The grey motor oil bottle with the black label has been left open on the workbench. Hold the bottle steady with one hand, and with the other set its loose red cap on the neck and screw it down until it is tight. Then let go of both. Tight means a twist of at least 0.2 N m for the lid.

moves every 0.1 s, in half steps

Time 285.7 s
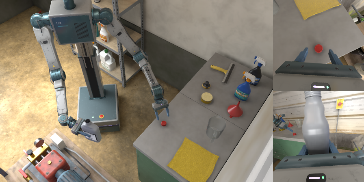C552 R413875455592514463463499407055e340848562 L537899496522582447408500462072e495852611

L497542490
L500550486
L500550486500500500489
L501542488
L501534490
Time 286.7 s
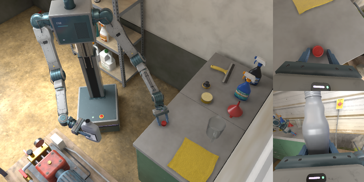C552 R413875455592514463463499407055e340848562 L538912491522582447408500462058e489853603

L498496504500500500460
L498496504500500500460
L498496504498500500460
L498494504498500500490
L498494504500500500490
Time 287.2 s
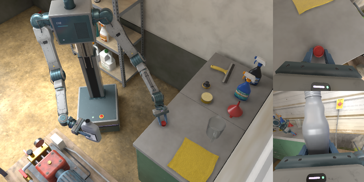C552 R413875455592514463463499407055e340848562 L537912491521582447408500462038e489853603

L498496504500500498490
hold
hold
hold
hold
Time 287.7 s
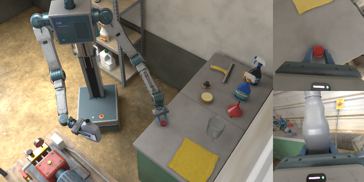C552 R413875455592514463463499407055e340848562 L537912491522582447408500462038e489853603

hold
L498486504
L496474503
L484454500500502500500
L468438494500504500500
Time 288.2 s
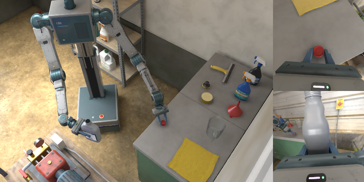C552 R413875455592514463463499407055e340848562 L536909491522582447407500462038e489853604

L443424487500510500500
L420416480498514500500
L398414475498518500500
L385414472500520500500
L377414469500520500500
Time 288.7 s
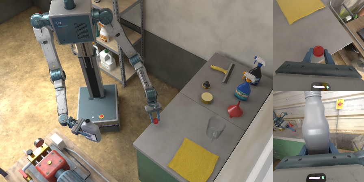C552 R413875455592514463463499407055e340848562 L520893486516582445404500472038e487855605

L375414469500520500500
L373416468500520500500
L373416468500522502500
L373416468498522500500
L373416468498522500500
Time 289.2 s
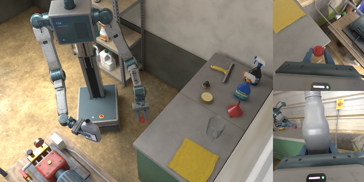C552 R413875455592514463463499407055e340848562 L495878479508582443401500486038e477858598

L373416468500522500500
L373414468500522500500
L373416468500522500500
L373416468500520500500
L373416468500520500500
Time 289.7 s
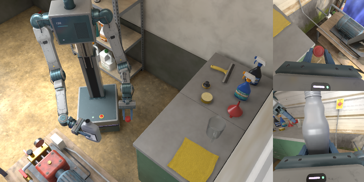C552 R413875455592514463463499407055e340848562 L471862472500582443400500500038e463857587

L371416470500522500500
L373416470498522502500
L373416470498522502500
L373416470498522500500
L373416470500522500500
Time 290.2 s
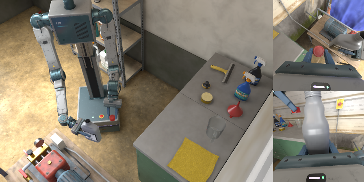C552 R413875455592514463463499407055e340848562 L446847466491581443401500515038e445853574

L373416470500522500500
L373416470500520500500
L373416470498520500500
L376418473498520500500
L388430476498518500500
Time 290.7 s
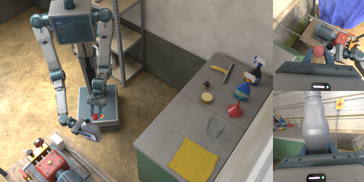C552 R413875455592514463463499407055e340848562 L422832459484581444404500528038e428842563

L406446480500516500500
L431468486500512500500
L455486492
L476500499
L490504501
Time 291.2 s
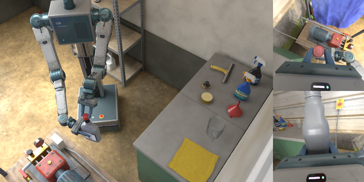C552 R413875455592514463463499407055e340848562 L411828456480582446406500534038e419836559

hold
L498500504500502500500
hold
hold
hold
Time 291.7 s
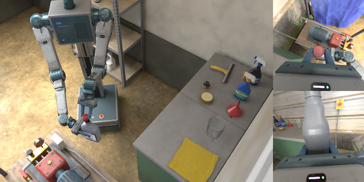C552 R413875455592514463463499407055e340848562 L410828456480582446406500535038e419836559

hold
hold
L501496506
hold
L501498506
L501496506
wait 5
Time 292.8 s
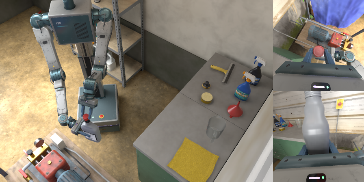C552 R413875455592514463463499407055e340848562 L411828456480582446406500535038e419837560

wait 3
L499504506
L499514506
L499528506
L500536504
L500534504
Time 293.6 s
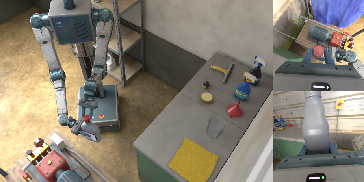C552 R413875455592514463463499407055e340848562 L411833456480582446406500535038e419839561

L500524504
L500514504
hold
hold
hold
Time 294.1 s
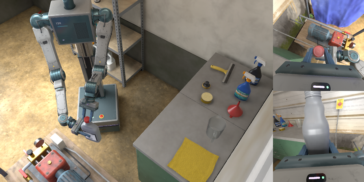C552 R413875455592514463463499407055e340848562 L411836456480582446406500535038e419840562

hold
L499500506
L499504506
L499514506
L500520504
L500524504
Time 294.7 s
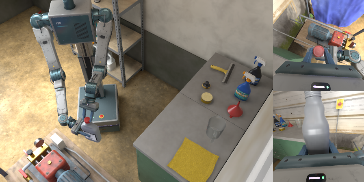C552 R413875455592514463463499407055e340848562 L411839456480582446406500535038e419841563

L500520504
L500514504
hold
hold
hold
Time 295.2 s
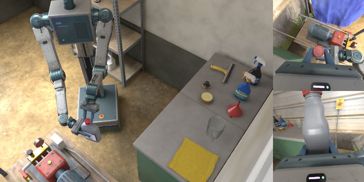C552 R413875455592514463463499407055e340848562 L411842456480581446406500535038e419843564

L499498506500500500520
hold
hold
R500490504500502498500
hold
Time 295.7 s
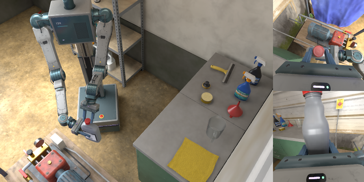C552 R413875455592514463463499407055e340848562 L411842456480581446406500535053e419843565

hold
hold
R497492506 L498494504508500497500
L498496504517500492500
L498498504530500488500
